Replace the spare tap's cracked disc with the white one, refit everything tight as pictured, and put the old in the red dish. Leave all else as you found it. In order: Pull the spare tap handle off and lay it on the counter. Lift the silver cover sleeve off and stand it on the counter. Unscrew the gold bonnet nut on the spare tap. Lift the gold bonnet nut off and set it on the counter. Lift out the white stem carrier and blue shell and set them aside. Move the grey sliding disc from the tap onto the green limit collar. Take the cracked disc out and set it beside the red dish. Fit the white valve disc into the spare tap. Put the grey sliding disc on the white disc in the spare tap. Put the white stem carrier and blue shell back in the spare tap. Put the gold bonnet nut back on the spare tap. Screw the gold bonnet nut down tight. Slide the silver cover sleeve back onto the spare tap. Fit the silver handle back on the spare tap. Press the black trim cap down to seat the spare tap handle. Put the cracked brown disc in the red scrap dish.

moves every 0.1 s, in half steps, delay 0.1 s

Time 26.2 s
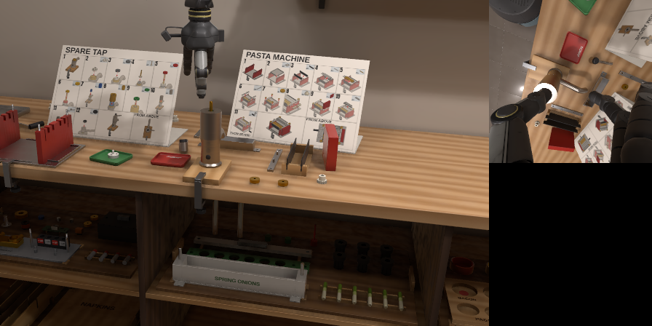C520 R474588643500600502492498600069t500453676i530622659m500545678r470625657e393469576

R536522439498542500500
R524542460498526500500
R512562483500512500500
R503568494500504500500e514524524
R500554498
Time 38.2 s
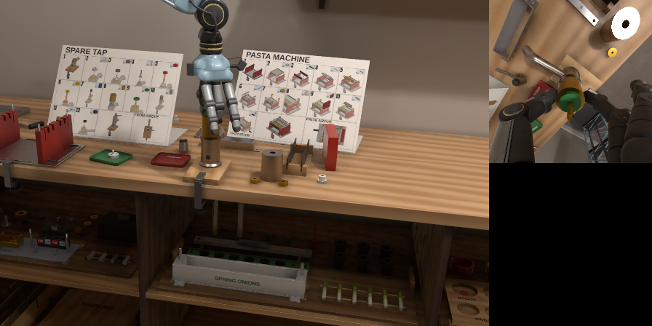C520 R481608631500600500543500410042t500466675i530609668m500531677r470608669e381488603

R502498500500412500500i500492505r500492505e519480474
R502498500500406500500i500492504r500492504
R502498500500406500500i500493504r500496502
R502498500500406500500t500531489i500494503r500497501
R502498500500404500500r500497501
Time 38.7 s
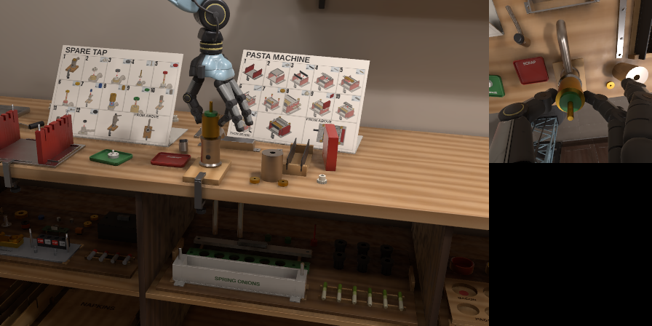C520 R481608631500600500595500469042t500466675i530598675m500531677r470598675e386483596

R502498502500402500500
R502498502500402500500e525484472
R500498502500404500500
R500498502500404500500
R500498502500402500500
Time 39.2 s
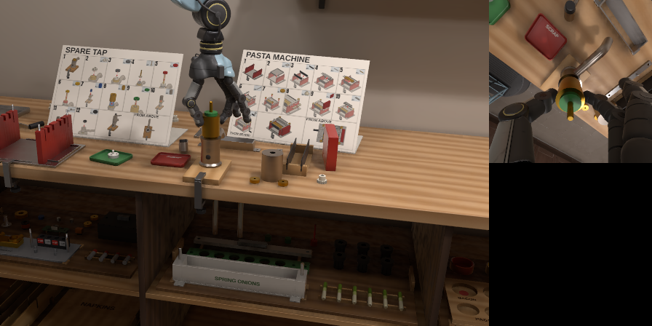C520 R481607631500600500583500556042t500466675i530595676m500531677r470595676e393478588

R500498502500402500500
R500498502498404500500
R500500502498404500500
R498500502500404500500
R498498502500404502500e523494470
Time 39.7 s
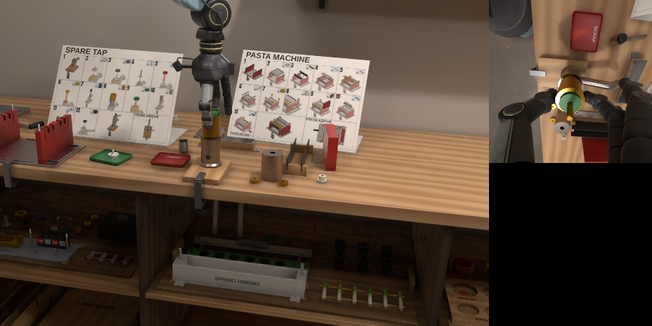C520 R481607631501600500507500600042t500466675i530595676m500531677r470595676e400475579

R498500500500404502500
R498500500500404500500
R498500500500404500500
R498500500498402500500
R498500500498404500500
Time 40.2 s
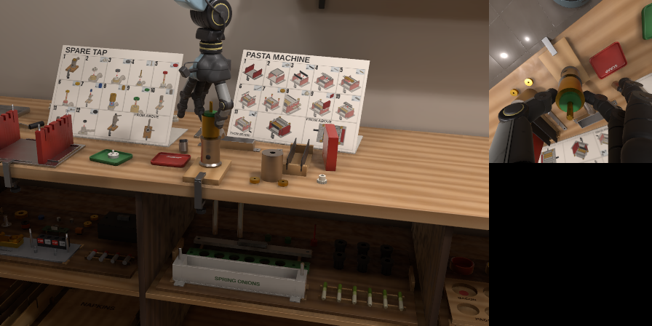C520 R481607631500600500426500568042t500466675i530595676m500531677r470595676e407473570

R498500500500416500500
R498500500500432500500
R498500500500458500500
R498500500500484500500
hold
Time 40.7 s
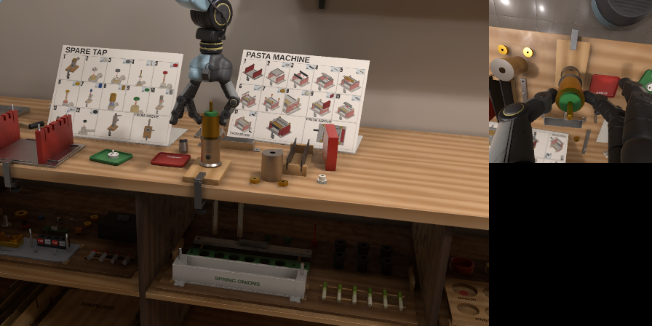C520 R481607631500600500401500513042t500466675i530595676m500531677r470595676e413473564

hold
Rt500519494m500472490
R498500500500504498500t500503499m500495499
Rt500499500m500500501
R498500500498504500500m500501500
